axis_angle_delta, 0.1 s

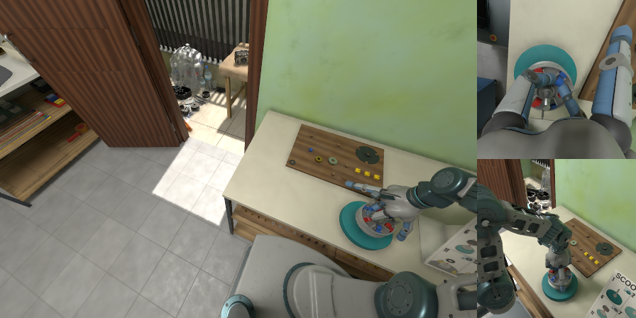R 390 -150 912, 7 13 -99, 87 -49 0, 10, tips 0 -13 158, 115 0 146, 0 16 157, -108 0 150. Base. Camera 5 192 1543, 51 23 -83, 41 -91 0

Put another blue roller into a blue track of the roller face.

position: 0.0 0.0 0.1; gripper: 1.3; thumb: 0.0 -0.2 0.0; index: 0.0 0.0 0.0; middle: 0.0 0.2 0.0; ring: 0.0 0.0 0.0
base: 0.0 0.0 0.0
